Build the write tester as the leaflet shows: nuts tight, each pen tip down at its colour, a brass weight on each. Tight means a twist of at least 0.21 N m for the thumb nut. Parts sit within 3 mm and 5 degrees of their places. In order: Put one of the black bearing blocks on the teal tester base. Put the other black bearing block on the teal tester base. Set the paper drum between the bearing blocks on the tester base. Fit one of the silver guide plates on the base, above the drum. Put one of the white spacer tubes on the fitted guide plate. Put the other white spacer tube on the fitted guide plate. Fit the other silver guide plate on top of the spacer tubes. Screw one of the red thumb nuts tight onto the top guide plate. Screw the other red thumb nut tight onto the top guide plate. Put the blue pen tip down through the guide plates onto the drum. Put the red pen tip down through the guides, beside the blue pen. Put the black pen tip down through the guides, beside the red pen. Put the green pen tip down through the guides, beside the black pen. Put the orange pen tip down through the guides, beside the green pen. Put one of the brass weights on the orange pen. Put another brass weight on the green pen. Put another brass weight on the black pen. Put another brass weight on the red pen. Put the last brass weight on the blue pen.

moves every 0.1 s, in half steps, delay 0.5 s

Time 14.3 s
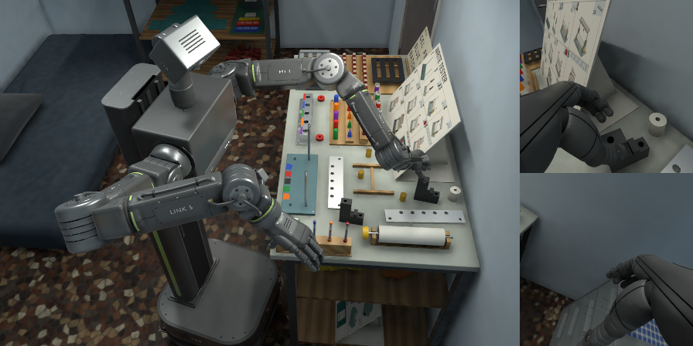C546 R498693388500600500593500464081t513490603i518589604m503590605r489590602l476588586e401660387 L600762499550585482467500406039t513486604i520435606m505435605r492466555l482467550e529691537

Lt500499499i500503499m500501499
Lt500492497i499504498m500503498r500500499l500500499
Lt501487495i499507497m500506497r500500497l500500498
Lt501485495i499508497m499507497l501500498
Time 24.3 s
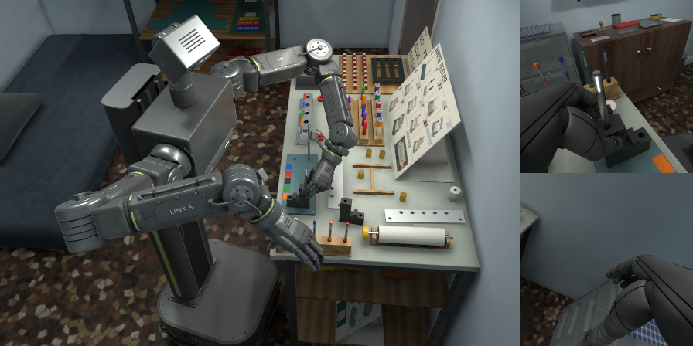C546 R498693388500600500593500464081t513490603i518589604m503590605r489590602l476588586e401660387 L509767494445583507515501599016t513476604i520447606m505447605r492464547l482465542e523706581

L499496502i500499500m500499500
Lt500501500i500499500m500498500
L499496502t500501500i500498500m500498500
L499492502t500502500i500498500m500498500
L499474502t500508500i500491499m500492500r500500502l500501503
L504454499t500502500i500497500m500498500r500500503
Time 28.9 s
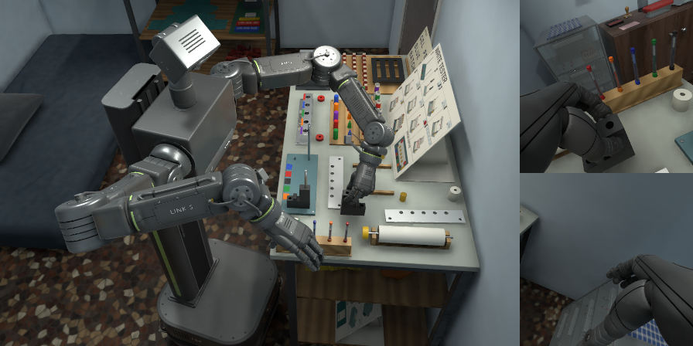C546 R498693388500600500593500464081t513490603i518589604m503590605r489590602l476588586e401660387 L540761481460592502504500600017t513477604i519448605m506447605r492466548l482466544e529704566

L505476509500450500500e485444521
L505476509500450500500e485440514
L505474511500450500500e485444513
L507472510500450500500e485454513
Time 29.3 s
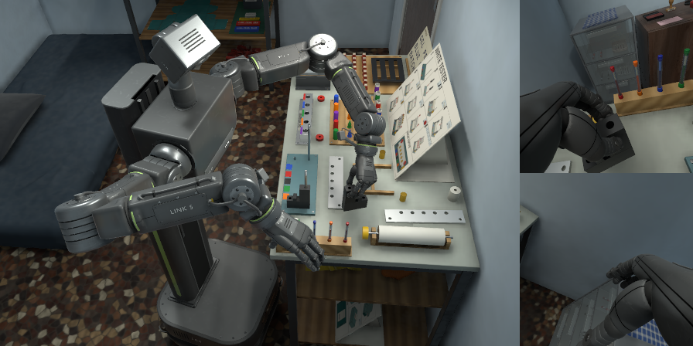C546 R498693388500600500593500464081t513490603i518589604m503590605r489590602l476588586e401660386 L542757482461592490475500597017t513477604i520448605m507447605r491465548l482465543e526698574

L507470510500448500500e486472516
L509466510498448501500e487490520
L511464511498452501500
L513464511498460499500
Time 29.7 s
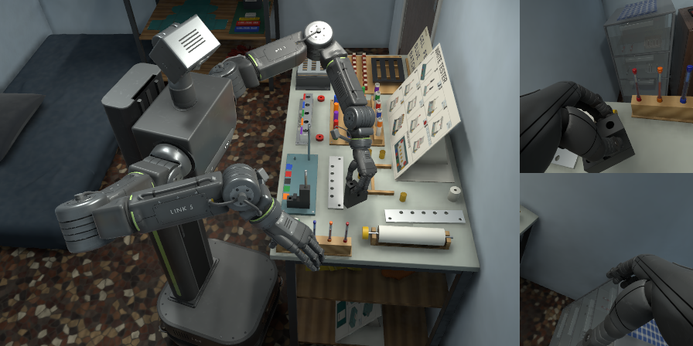C546 R498693388500600500593500464081t513490603i518589604m503590605r489590602l476588586e401660387 L543754483466592479448500586017t513477604i520448605m507447605r492464547l482465543e524690578

L510472507500472500500
L505482505500484500500
Lt504475490i498511496m498513494
hold
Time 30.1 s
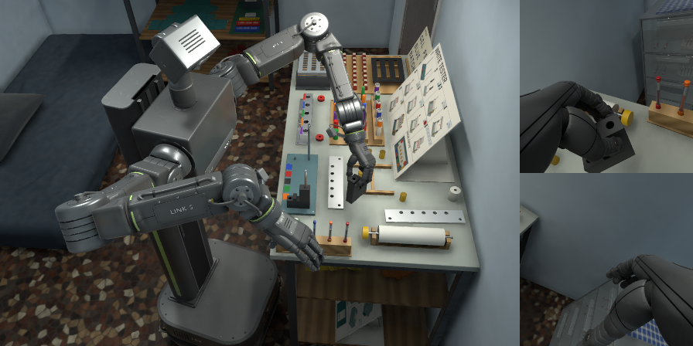C546 R498693388500600500593500464081t513490603i518589604m503590605r489590602l476588586e401660387 L545749484473591470426500568017t513477604i520448605m507447605r492464547l482465543e521684581

L499498502
hold
hold
B499497506
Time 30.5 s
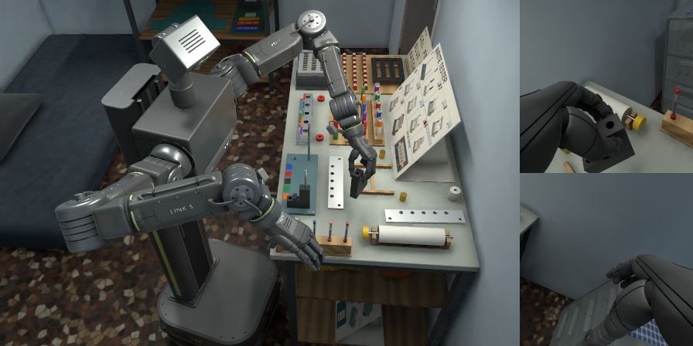C546 R498693388500600500593500464081t513490603i518589604m503590605r489590602l476588586e402660387 L547745485478591466417500556017t513477604i520448605m507447605r492464547l482465543e520683583

B498492516
B496485527
B495479538
B493474548
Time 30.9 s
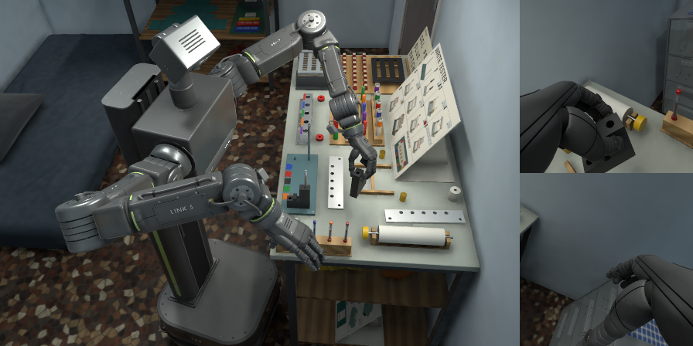C546 R498693388500600500593500464081t513490603i518589604m503590605r489590602l476588586e401660387 L547745485478591466417500555016t514476604i520447605m505448605r492464547l482465543e520683584

B492469556
B492465563
Lt502476491i498512496 B492462570
B491460575
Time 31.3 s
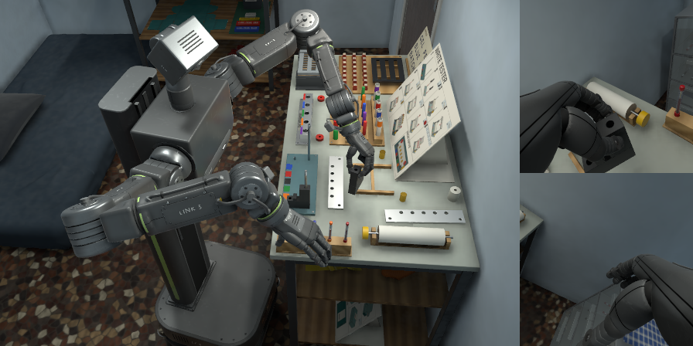C546 R502693389500600500595500470081t513490603i518589604m503590605r489590602l476588586e405660383 L546745490480591464414500550016t514476604i520447605m505447605r492464547l482465543e514683585

B491458577
B491457578
B491457578
B491459576
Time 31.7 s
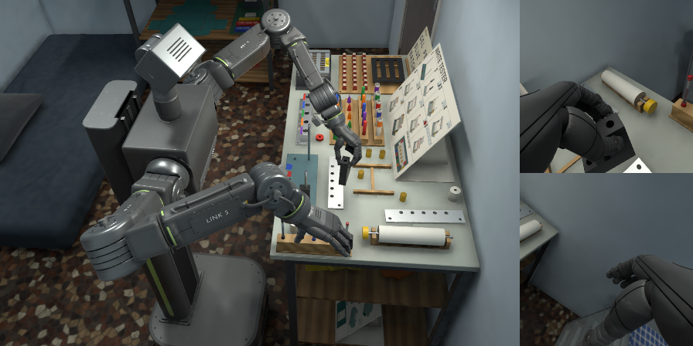C546 R513693394500600500599500487081t513490603i518589604m503590605r489590602l476588586e418660371 L538745500486591462406500534016t514476604i520447605m505448605r492464547l482465543e493683589

B492461572
B492464566
B492468560
B493472551
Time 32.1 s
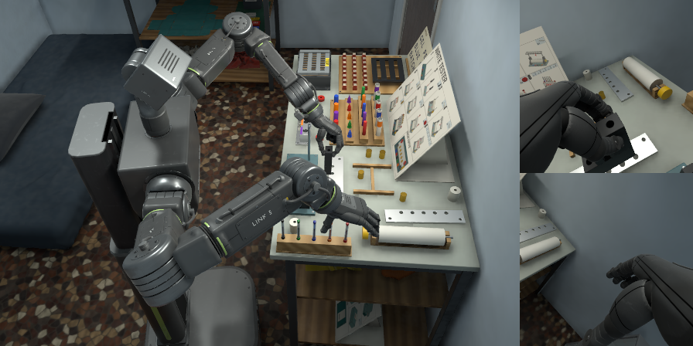C546 R527693403500600500599500510081t513490603i518589604m503590605r489590602l476588586e439660359 L527745512496591459401500511016t514476604i520447605m505448605r492464547l482465543e462683588

B495477542
B496483532
B497489521
B498495509
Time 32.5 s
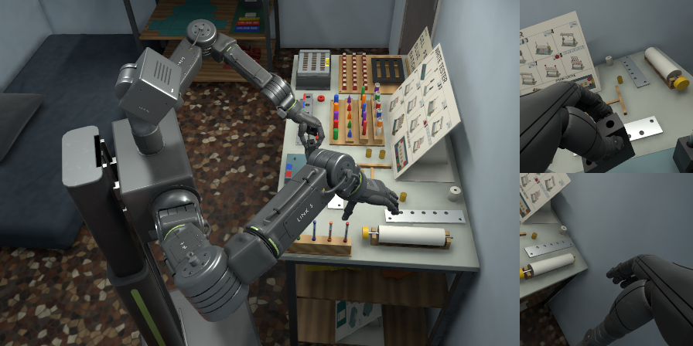C546 R538693413500600500595500531081t513490603i518589604m503590605r489590602l476588586e462660352 L515745520504591460400500490016t514476604i520447605m505448605r492464547l482465543e434683580

hold
Lt501476491m499512495
hold
hold
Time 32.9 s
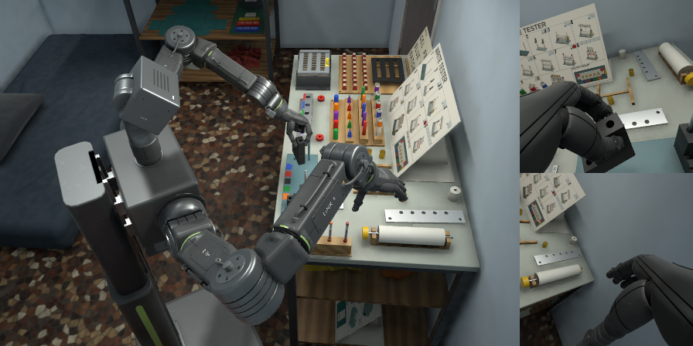C546 R543693420500600500591500542081t513490603i518589604m503590605r489590602l476588586e476660350 L507745523509591460402500478016t514476604i520447605m505448605r492464547l482465543e418683573

hold
L501484510500490500500
L504468522500478500500
L507456531500466500500
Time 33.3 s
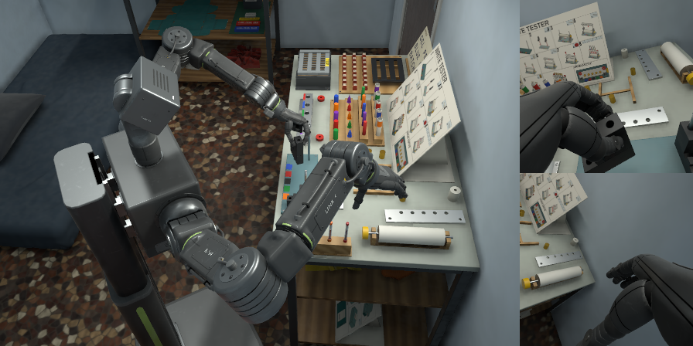C546 R543693421500600500590500543081t513490603i518589604m503590605r489590602l476588586e478660350 L506745524509591460403500478017t513476604i520447605m505447605r492464547l482465543e416683572

L509454533500456500500
L509458531500452500500
L508460527502450499500
L505464524502450499500e512478490
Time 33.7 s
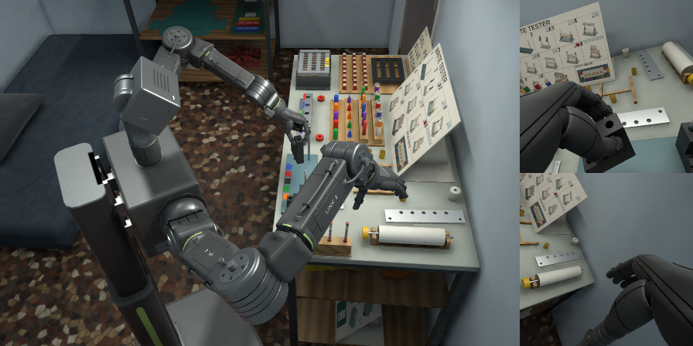C546 R543693421500600500590500543081t513490603i518589604m503590605r489590602l476588586e478660350 L507744524510591461403500475017t513476604i520447605m505447606r492464547l482465543e416683572

L504468522502450499500e519474486
L503470520499448498500
L505470519500448500500
L505470517500450500500
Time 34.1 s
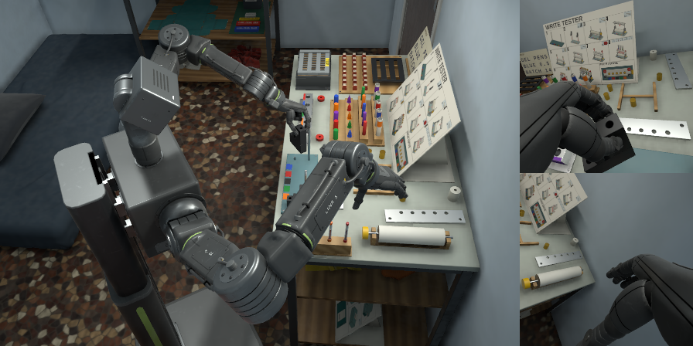C546 R543693421500600500590500543081t513490603i518589604m503590605r489590602l476588586e478660350 L509737530519591464412500453017t513476604i520447605m505447606r492464547l482465543e415681571

L505470519500450500500
L503470520502450499500
L506470521502450499500e535460469
L507466525502450499500e534444459
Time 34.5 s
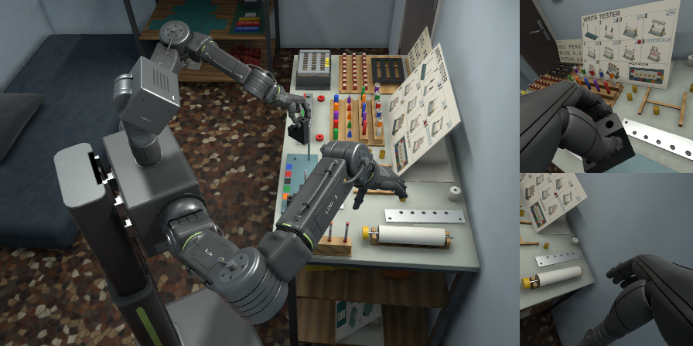C546 R543693421500600500590500543081t513490603i518589604m503590605r489590602l476588586e478660350 L510732534529591471429500430017t513476604i520447605m505447606r492464547l482465543e417677570

L508464529500450500500e532430450
L510462535500454500500e527434449
L510468537500460500500e523446454
L509488531502470499500e522470469
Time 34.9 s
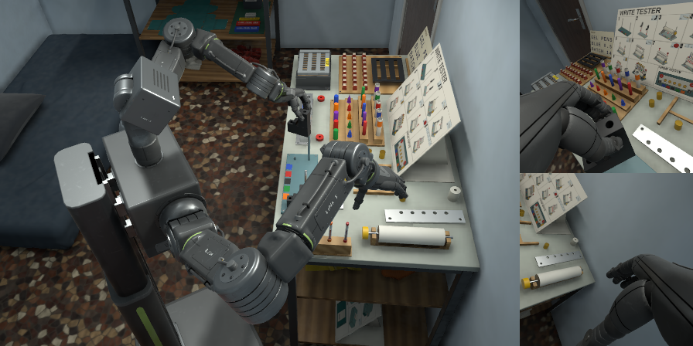C546 R543693421500600500590500543081t513490603i518589604m503590605r489590602l476588586e478660350 L511727537536591480452500412017t513476604i520447605m505447606r492464547l482465543e421674567

L503508520502480499500e522490481
L501514510
hold
L498504501500498500500
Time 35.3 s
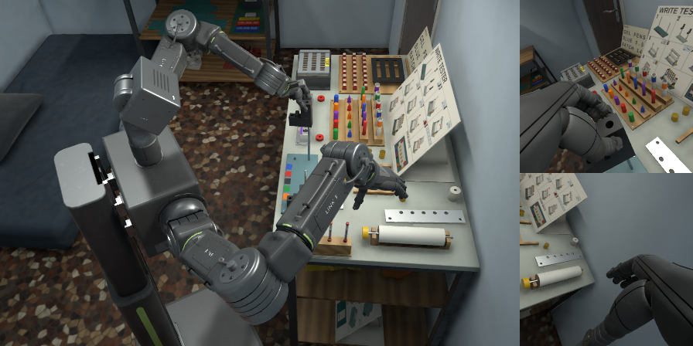C546 R543693421500600500590500543081t513490603i518589604m503590605r489590602l476588586e478660350 L514722542540591490477500403017t513476604i520447605m505447606r492464547l482465543e426664560

hold
hold
L498498501
L498500501
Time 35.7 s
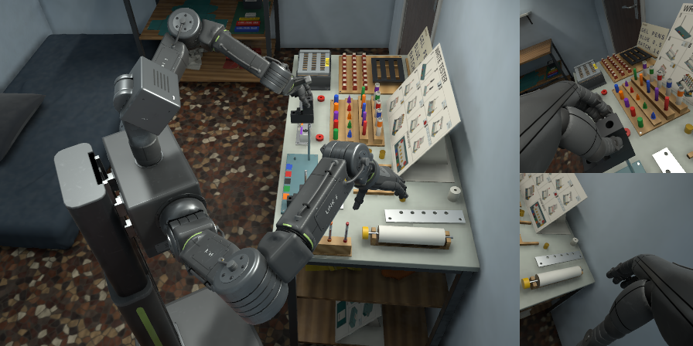C546 R543693421500600500590500543081t513490603i518589604m503590605r489590602l476588586e478660350 L515723546540591496488500401017t513476604i520447605m505447606r492464547l482465543e429661556

L498502501501500504500
L498506501502502506500
L500506500500502508500
L500508500
L500510500
L498512501
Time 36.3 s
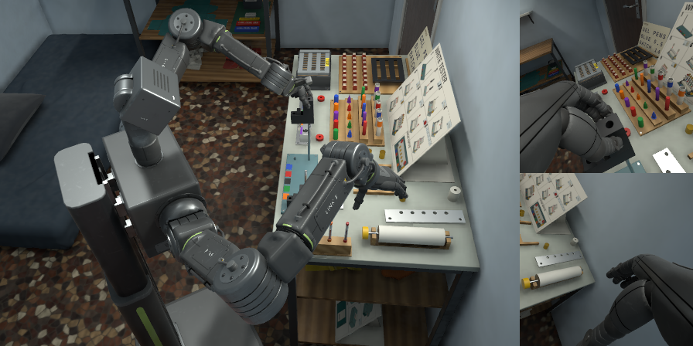C546 R543693421500600500590500543081t513490603i518589604m503590605r489590602l476588586e478660350 L515723546540591496489500401017t513476604i520447605m505447606r492464547l482465543e429661556

L496512501
L496512501
L496512501
L498516501
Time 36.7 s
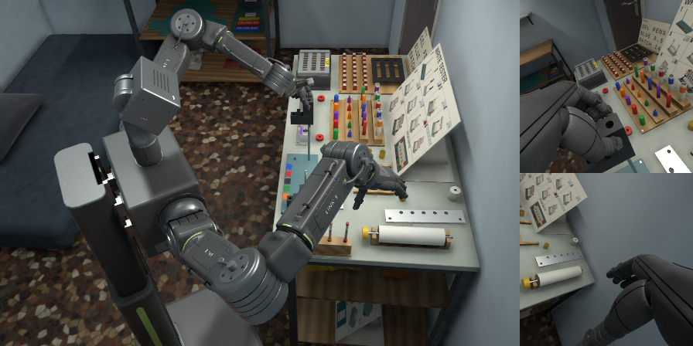C546 R543693421500600500590500543081t513490603i518589604m503590605r489590602l476588586e478660350 L515724546537593496488500401017t513476604i520447605m505447606r492464547l482465543e431661556

L499500502
L499498502
hold
hold
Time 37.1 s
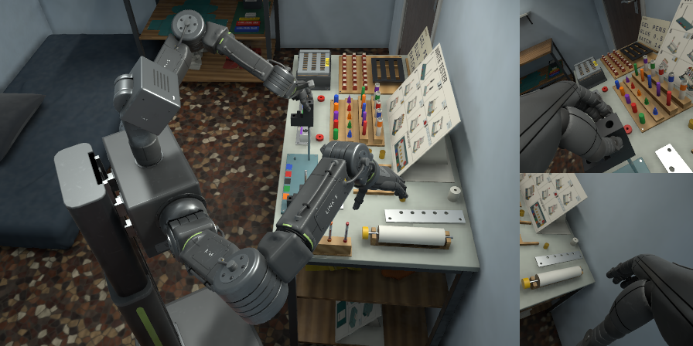C546 R543693421500600500590500543081t513490603i518589604m503590605r489590602l476588586e478660350 L515726546537593496488500401016t513476604i520447605m505447606r492464547l482465543e431662556

hold
hold
L498490501
L498482501m500513494
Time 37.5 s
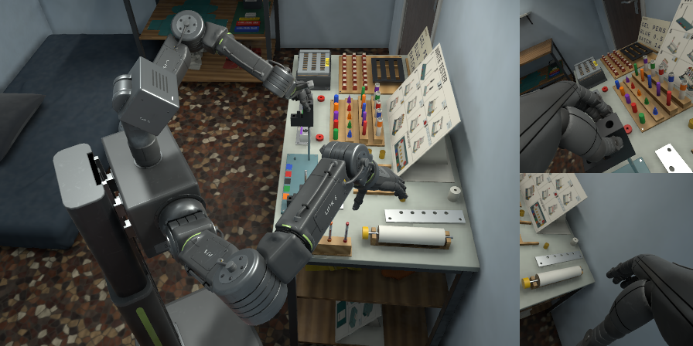C546 R543693420500600500590500543081t513490603i518589604m503590605r489590602l476588586e478660350 L515726546537593496488500401016t513476604i520447605m505447606r492464547l482465543e431662556

L498480501
hold
hold
hold
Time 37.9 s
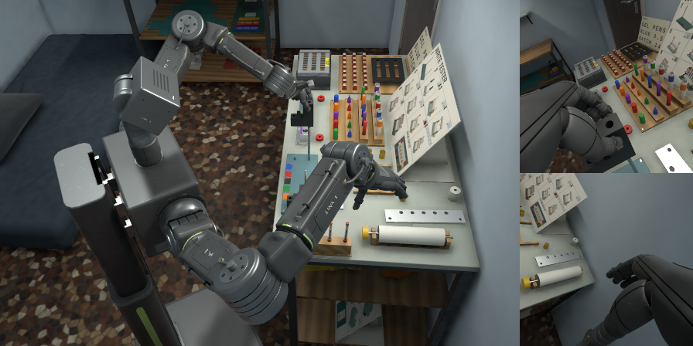C546 R543693420500600500590500543081t513490603i518589604m503590605r489590602l476588586e478660350 L515726546537593496488500401016t513476604i520447605m505447606r492464547l482465543e431662556

hold
hold
L498502501501498502500
L496506501501496502500
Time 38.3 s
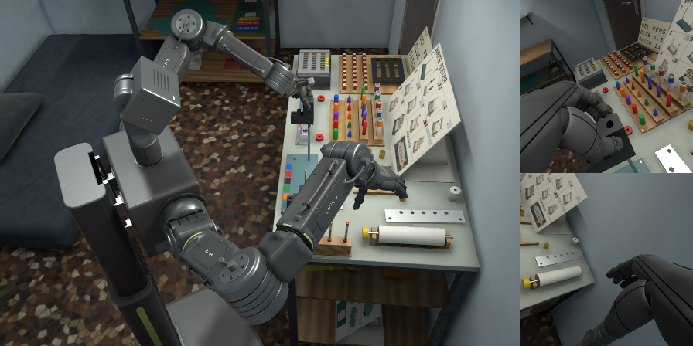C546 R543693421500600500590500543081t513490603i518589604m503590605r489590602l476588586e478660350 L515724546537593496488500401016t513476604i520447605m506447606r492464547l482465543e431662556

L496510501
L498512501
L498512501
L498512501
L496512501
L496512501
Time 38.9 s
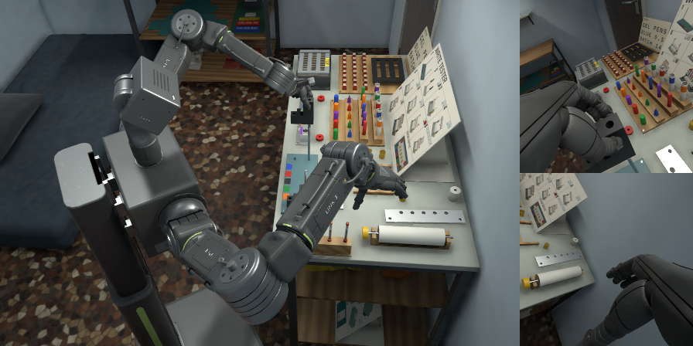C546 R543693421500600500590500543081t513490603i518589604m503590605r489590602l476588586e478660350 L515724546536593496489500401016t513476604i520447605m506447606r492464547l482465543e431662556

L496512501t503476491m498514493
L498512501
L498512501
L498512499
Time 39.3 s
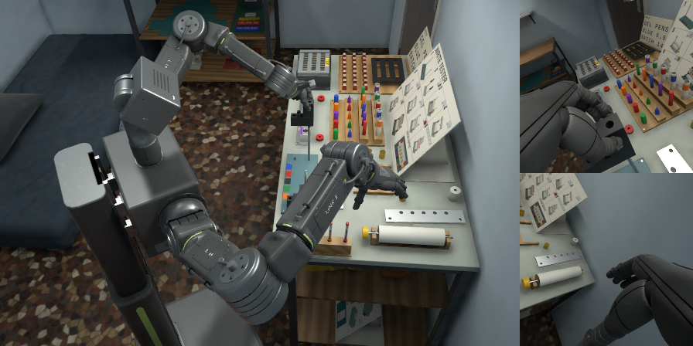C546 R543693421500600500590500543081t513490603i518589604m503590605r489590602l476588586e478660350 L515726546536593497490500401016t513476604i520447605m506447606r492464547l482465543e432663556

L496512499
L496514499
L498514501m500513494
L498514501e507502496
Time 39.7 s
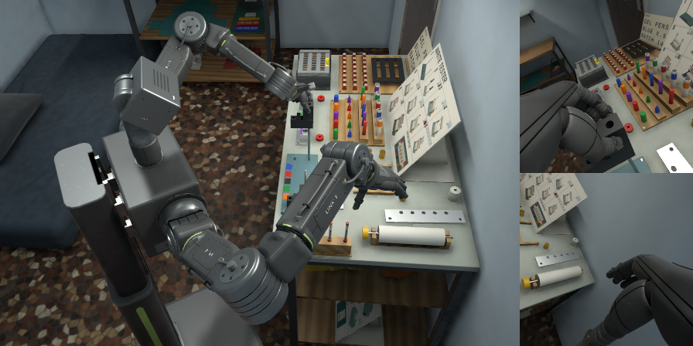C546 R543693421500600500590500543081t513490603i518589604m503590605r489590602l476588586e478660350 L515728546536593496490500401016t513476604i520447605m504447605r492464547l482465543e433664556

L498498501e502502499
hold
L498488501
hold
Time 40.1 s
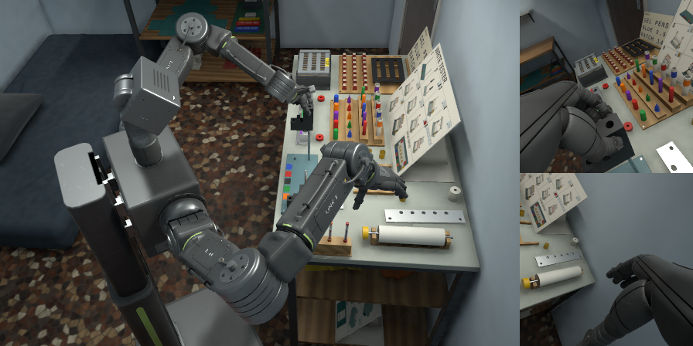C546 R543693421500600500590500543081t513490603i518589604m503590605r489590602l476588586e478660350 L515731546536593497490500401016t513476604i520447605m504448605r492464547l482465543e433665556

hold
hold
hold
L498502501
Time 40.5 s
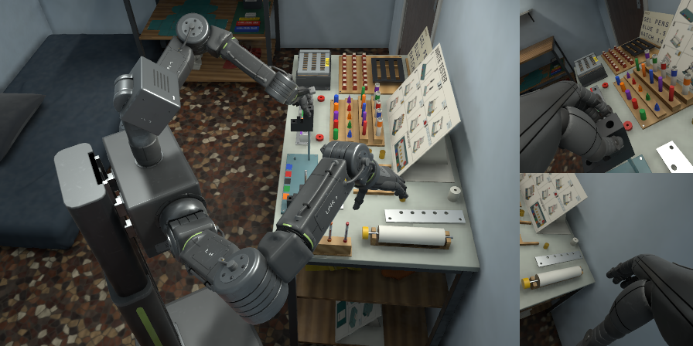C546 R543693421500600500590500543081t513490603i518589604m503590605r489590602l476588586e478660350 L515731546536593497490500401016t514476604i520447605m504448605r492464547l482465543e434665556

L496504501
L496508501
L496508501
L498506501
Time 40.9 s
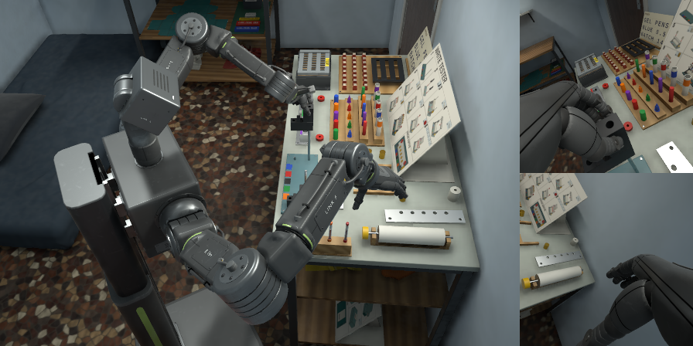C546 R543693421500600500590500543081t513490603i518589604m503590605r489590602l476588586e478660350 L515731546536593497490500401016t514476604i520447605m504448605r492464547l482465543e433665556

Lt501476491i498513496m501512495
L498500499
hold
hold
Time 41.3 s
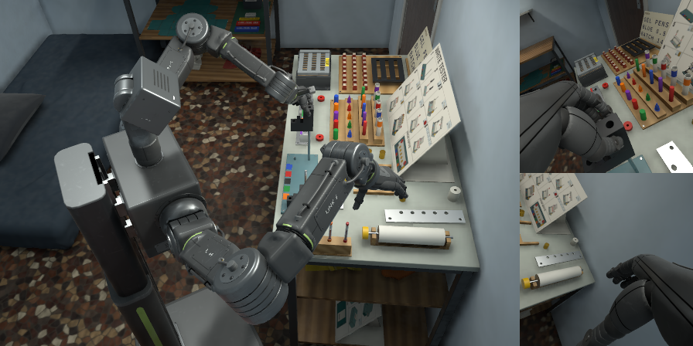C546 R543693421500600500590500543081t513490603i518589604m503590605r489590602l476588586e478660350 L515731546536593497490500401016t514476604i520447605m504448605r492464547l482465543e433665557

hold
L498520501
L498542501
L496564501
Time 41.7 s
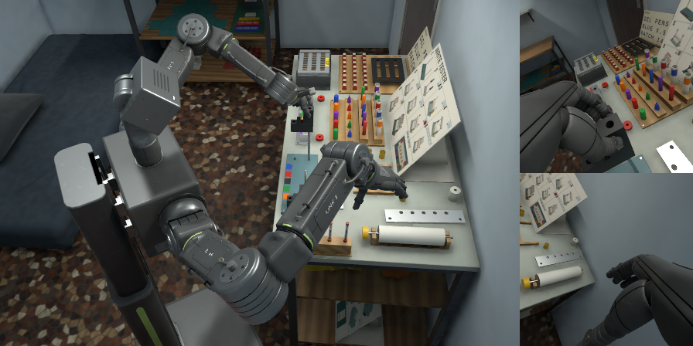C546 R543693421500600500590500543081t513490603i518589604m503590605r489590602l476588586e478660350 L515732546536593497490500401016t513476604i520447605m506447606r492464547l482465543e434666557

L496574501e525532501
L496580501t503476491m498514493e529536498
L496582501e531538498
L498582499e529542498
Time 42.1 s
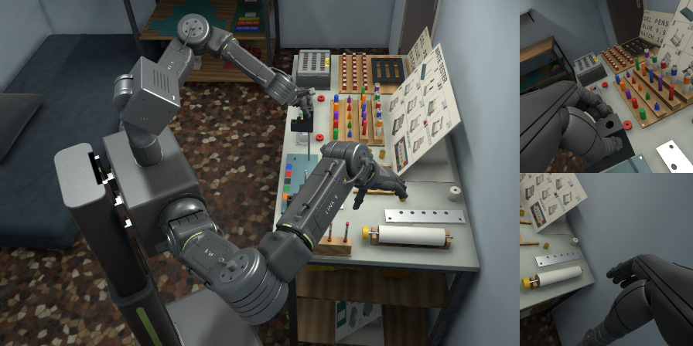C546 R543693421500600500590500543081t513490603i518589604m503590605r489590602l476588586e478660350 L515733546536593497490500401016t512476604i521448606m506447606r492464547l482465543e434666557

L496580499e529544498
L496572499
L496558501
L498538501
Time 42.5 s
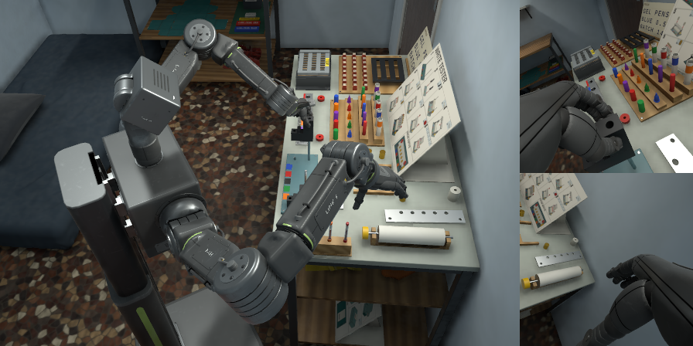C546 R543693421500600500590500543081t513490603i518589604m503590605r489590602l476588586e478660350 L515745546536593497490500401016t512476604i521448606m506447606r492464547l482465543e438671557

hold
hold
hold
hold
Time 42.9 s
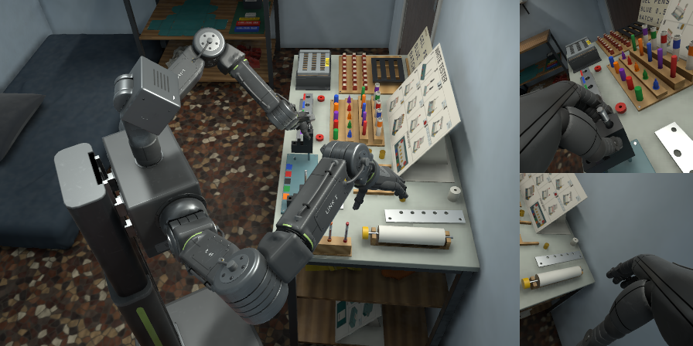C546 R543693421500600500590500543081t513490603i518589604m503590605r489590602l476588586e478660350 L515758546536593497490500401016t512476604i520447606m504447606r492464547l482465543e442678557

L496500501
L496502501501500498500
L498506499e500518506
L498508499e498524509
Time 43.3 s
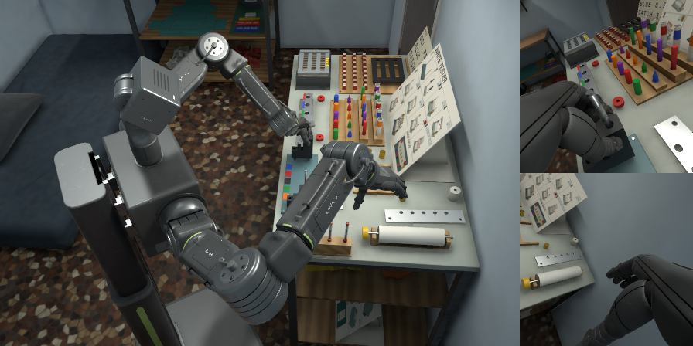C546 R543693421500600500590500543081t513490603i518589604m503590605r489590602l476588586e478660350 L515763546536593497490500401016t512476604i520447606m504447606r492464547l482465543e443681557

L498510501e498526509
L498510501
L496512501
L496510501
L498510501
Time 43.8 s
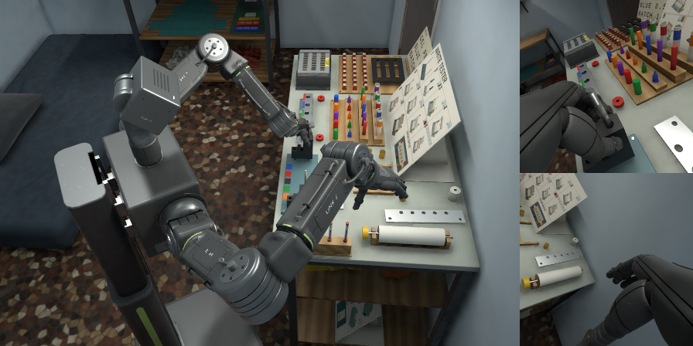C546 R543693421500600500590500543081t513490603i518589604m503590605r489590602l476588586e478660350 L515764546537593497490501401016t512476604i520447606m504447606r492464547l482465543e443682557

L498510501
L498510501
Lt504476491i497513495m500513494
hold
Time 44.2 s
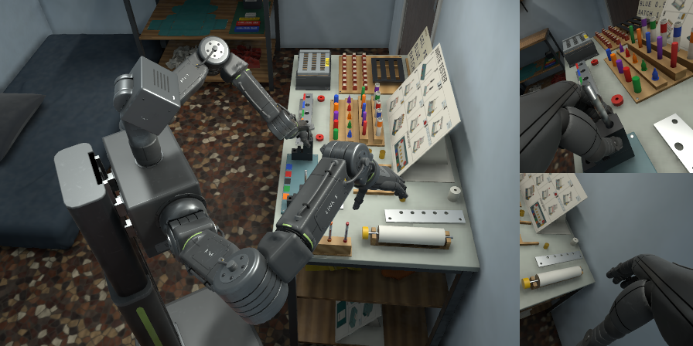C546 R543693421500600500590500543081t513490603i518589604m503590605r489590602l476588586e478660350 L515766546537593497490501401016t512476604i520447606m504447605r492464547l482465543e443685558

hold
hold
Ri501500500r500493501l500499501
Rm501500500r500468497l501483506
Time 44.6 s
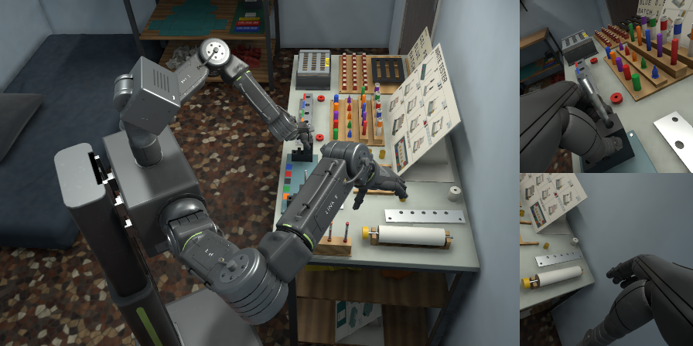C546 R543693421500600500590500543081t513490603i518589604m503590605r489590602l476588586e478660350 L515767546537593497490501401016t512476604i520447606m504447605r492464547l482465543e444686558

Ri502500500m502500500r501447475l505456499
Rr502454458l506447476
Rr502477461l504464460
Rr501495479
hold
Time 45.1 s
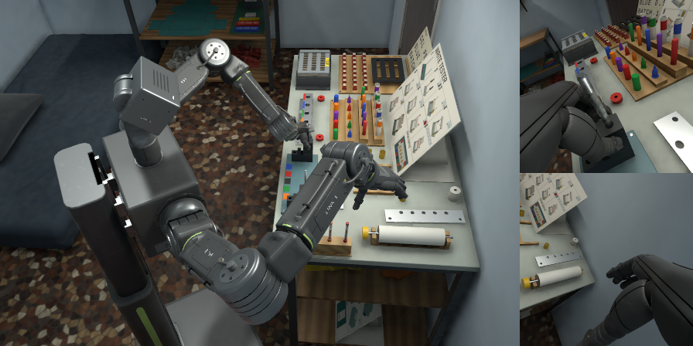C546 R543693421500600500590500543081t513490603i518589604m503590605r489586603l476587586e478660350 L515767546537593497489501401016t513476604i519447605m505447605r492464547l482465543e444687558

Rr500500495l501500496
Rl500501498 Lt502487497i500507498m500507498
Rl500500499 L498498501t501500500i500501500m500501500
Lt500501500i500499500m500499500
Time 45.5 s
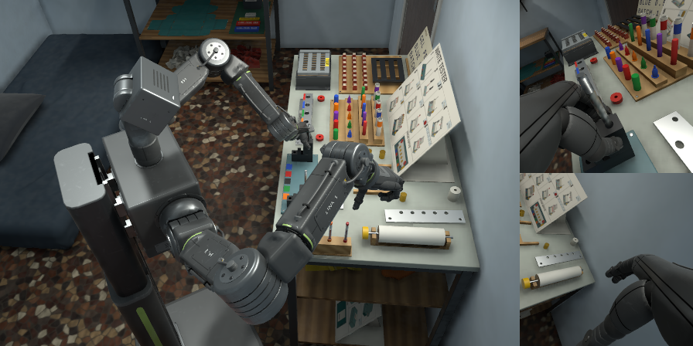C546 R543693421500600500590500543081t513490603i520589604m505590605r491534562l482531560e478660350 L515767546537593497489501401016t513476604i519447605m505447605r492464547l482465543e444687558

Rl500500499 L498498499t500501500i499498500m500498500
L498496499t500501500i499498500m500498500
Lt500502500i500497500m500497500
L498484501t500507500i500492500m500491500r500500502l500500501
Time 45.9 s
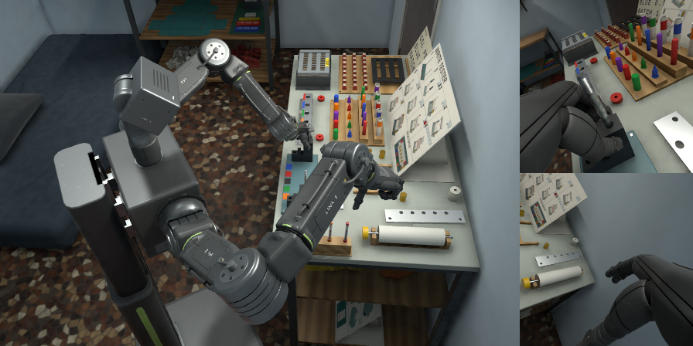C546 R543693421500600500590500543081t513489603i520589604m505590605r492533556l482532551e478660350 L515767546537593497489501401017t513477604i519447605m505447606r492464547l482465543e444687558

L496466501t500506500i501492500m500492499r500501503l500502505
L487444506502506501500t500504500r500502506l500501504e475464509
L469428517505516503500l500501502e452450520
L448418529508530506500r500500503l501501502
L424414542513546509500r500500502l501501502e378458553
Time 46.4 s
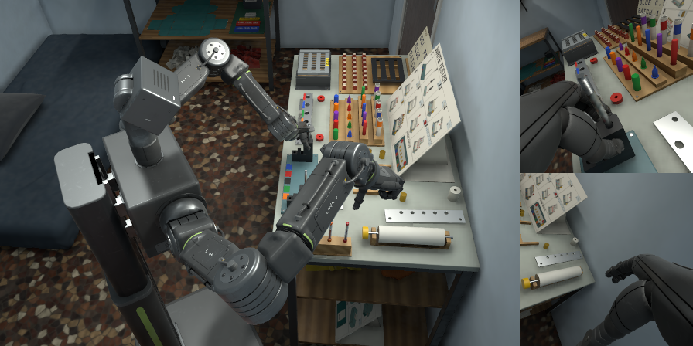C546 R543693421500600500590500543081t513489603i520589604m505590605r492533555l482533550e478660350 L515767546537593497490501401023t513479604i519444606m505444606r492464547l482465543e444686558

L413418547518560512500r500500502e346492566
L411424547522570511500l500500501e328528567
L415430544525576510500r500500501l500500501e321558558
L421436543528578505500r500500501e323574541
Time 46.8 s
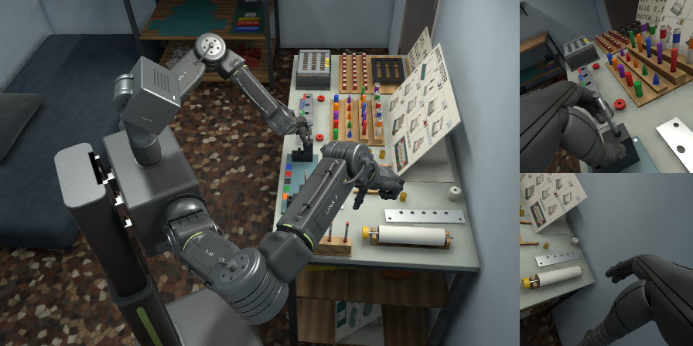C546 R543693421500600500590500543081t513489603i520589604m505590605r492533555l482533550e478660350 L514760547536593497486502401036t512485604i519437606m505437605r492466552l482466547e440682560

L424440542530578502500e330580522
L424444542531578500500
L421442543530580496500
L413438545529580492500
